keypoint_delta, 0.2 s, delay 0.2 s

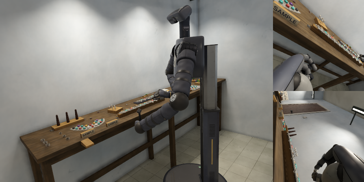R 115 425 1544, -83 39 40, -56 -68 -48, 0, tips 16 35 124, 16 56 126, 6 45 63, -10 43 56, -22 42 51. L 25 508 1215, 63 24 74, 78 -22 -59, 28, tips 16 -17 107, 17 -77 108, 6 -44 74, -10 -40 66, -21 -39 60. Base. Camera 521, -2 22 98, 100 9 0

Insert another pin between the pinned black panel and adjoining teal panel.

R507557500495491498500498502t502513496i502487495m500500500r500500500l500500500 L500500500496502503503500498t500500500i500500500m500500500l500500500 B500500500
